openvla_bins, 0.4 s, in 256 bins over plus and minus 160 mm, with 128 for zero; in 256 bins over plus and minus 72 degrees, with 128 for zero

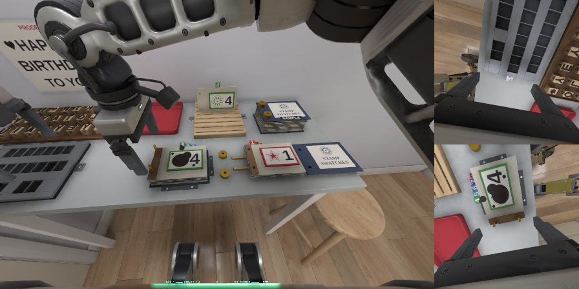R -157 7 328, 0 67 75, 8 74 -66, 110. L -405 14 310, 0 66 75, -8 -75 66, 110. Base. Head 0 49. Camera 341, 0 -66 -75

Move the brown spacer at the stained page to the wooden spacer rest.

127 134 134 128 128 128 254 128 128 128 128 128 128 255 128 128 128 128 128
